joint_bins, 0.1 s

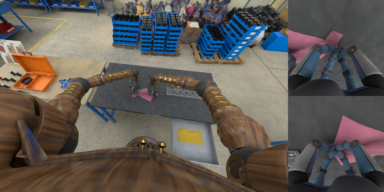R joints 15 63 -106 69 67 -69 21, 686 -8 816, 0 -6 -100, 75 67 -4, 11, tips 0 -16 174, 14 0 172, 0 15 172, -12 0 171. L joints 41 59 -103 84 57 -79 3, 680 196 853, 1 6 -100, -67 74 4, 0, tips 0 12 177, 20 2 179, 2 -3 181, -10 2 181. Torso joints 515. Base. Camera 106 12 1743, 50 7 -86, 15 -99 0

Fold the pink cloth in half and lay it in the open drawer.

128 128 128 128 128 128 128 23 128 126 128 131 128 128 128 130 128 126 128 128 128 128 128 128 128 128 128 0 128 128 128 128 128 128 128 128 128 128 128 128 128 128 128 128
